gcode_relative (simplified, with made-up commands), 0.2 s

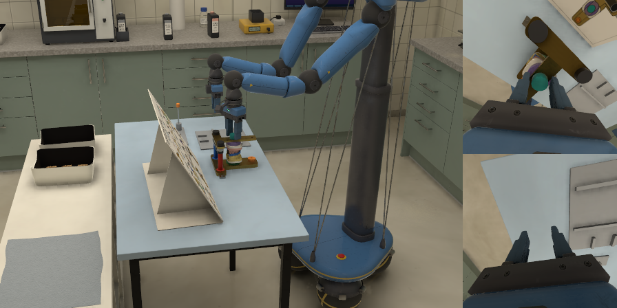R 542 -297 81, 0 0 -100, 23 97 0, 46. L 658 136 137, 0 0 -100, 26 -97 0, 41. Base. Camera 1590 2093 1065, -39 -82 -42, -90 43 0

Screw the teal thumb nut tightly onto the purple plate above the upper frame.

T2 G91 G1 X-0.6 Y-0.8 Z-0.6 A0.0 B0.0 C23.2 S41.0
